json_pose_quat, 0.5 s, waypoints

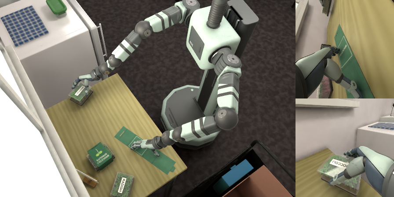R 782 -81 82, 60 50 -63, 64 -77 -1, 81, tips 12 -11 103, 17 83 106, 2 83 105, -11 84 102. L 549 362 -4, 24 25 -94, -74 67 -1, 81, tips 12 31 88, 17 -111 89, 3 -110 91, -11 -111 88. Base. Camera 701 790 1297, -18 -48 -86, -94 35 0
{"right": {"position": [0.782, -0.081, 0.082], "rotation": [0.149, -0.849, -0.304, -0.406], "gripper": 0.081, "thumb": [0.012, -0.011, 0.103], "index": [0.017, 0.083, 0.106], "middle": [0.002, 0.083, 0.105], "ring": [-0.011, 0.084, 0.102]}, "left": {"position": [0.549, 0.362, -0.004], "rotation": [0.164, -0.400, 0.899, 0.066], "gripper": 0.081, "thumb": [0.012, 0.031, 0.088], "index": [0.017, -0.111, 0.089], "middle": [0.003, -0.110, 0.091], "ring": [-0.011, -0.111, 0.088]}, "base": [0.000, 0.000, 0.000]}

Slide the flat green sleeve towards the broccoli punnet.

{"right": {"rotation": [0.149, -0.849, -0.304, -0.405], "gripper": 0.066, "thumb": [0.012, 0.001, 0.106], "index": [0.018, 0.077, 0.108], "middle": [0.003, 0.078, 0.105], "ring": [-0.011, 0.082, 0.102]}, "left": {"position": [0.550, 0.342, -0.008], "rotation": [0.162, -0.399, 0.900, 0.068], "thumb": [0.013, 0.031, 0.089], "index": [0.018, -0.110, 0.090], "middle": [0.003, -0.111, 0.090]}}
